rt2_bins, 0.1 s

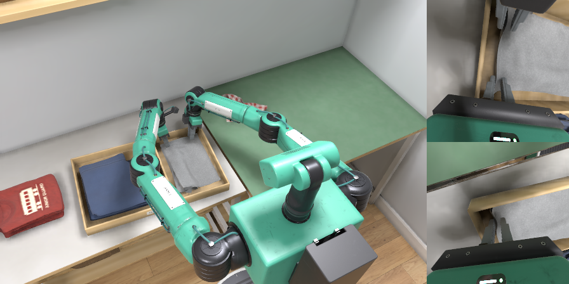R 759 14 814, -15 19 -97, -98 8 17, 14. L 766 131 809, -19 -16 -97, -98 9 17, 14. Base. Camera -326 474 2166, 57 -30 -76, -44 -90 3

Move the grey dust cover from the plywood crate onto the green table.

0 128 128 136 128 124 128 223 128 128 136 128 124 129 222 128 128 128
